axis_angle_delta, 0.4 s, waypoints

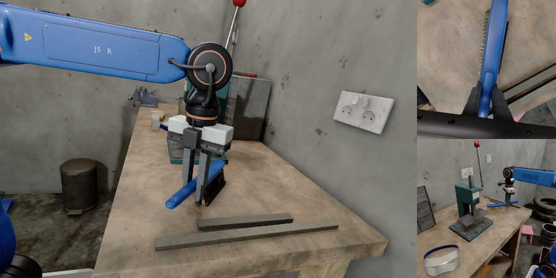R 726 -135 48, 0 0 -100, 79 -62 0, 22. Camera 626 -547 321, 27 91 -32, 96 -24 13

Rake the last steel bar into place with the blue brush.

position: 1.2 0.1 0.1; rotation: 0.00 0.00 -1.00 23.2; gripper: 0.0
